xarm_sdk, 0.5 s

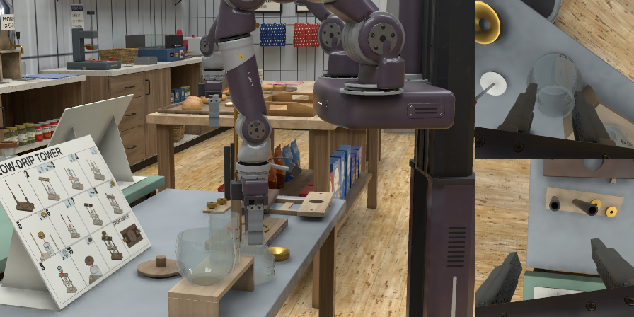R 398 -504 234, 0 0 -100, 0 100 0, 94. L 305 231 94, 0 0 -100, -9 100 0, 47. Base. Camera 354 1727 527, -1 -98 -18, -100 1 -1
right.set_servo_cartesian([397.7, -503.7, 233.9, 179.9, -0.1, 180.0])
right.set_gripper_position(850)
left.set_servo_cartesian([305.5, 231.3, 94.0, -179.9, -0.1, -175.0])
left.set_gripper_position(426)
base.move(0.0, 0.0, 0.0)

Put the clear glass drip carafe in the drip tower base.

right.set_servo_cartesian([397.7, -503.5, 234.0, 179.9, -0.1, 180.0])
left.set_servo_cartesian([306.1, 231.1, 106.2, -179.9, -0.1, -175.0])
left.set_gripper_position(353)
base.move(0.2, 0.0, 0.0)
